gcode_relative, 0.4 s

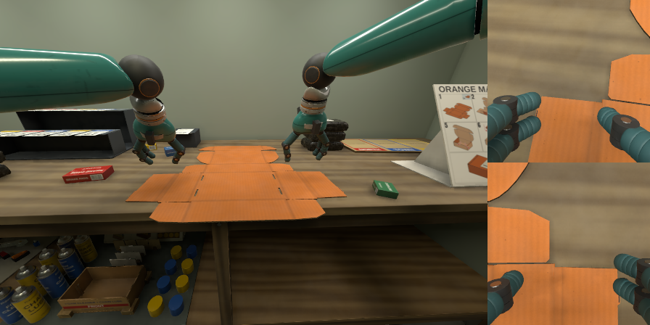R 671 -209 880, 29 -9 -95, 5 -99 10, 78, tips 0 -48 146, 12 46 147, -12 46 147. L 651 214 885, 49 20 -85, 11 -98 -17, 48, tips 0 34 146, 12 -32 147, -12 -32 147. Base. Head -2 23. Camera 200 -4 1056, 92 -4 -38, -4 -100 0

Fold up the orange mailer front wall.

T1 G91 G1 X-33.1 Y81.1 Z-3.0 A2.9 B9.2 C2.9 S78.3
T2 G91 G1 X-38.0 Y-33.4 Z2.3 A4.2 B-5.2 C-15.5 S30.1
T2 M100 (thumb) 0.0 -7.0 -2.6
T2 M100 (index) 0.0 4.1 -1.6
T2 M100 (middle) 0.0 4.1 -1.6
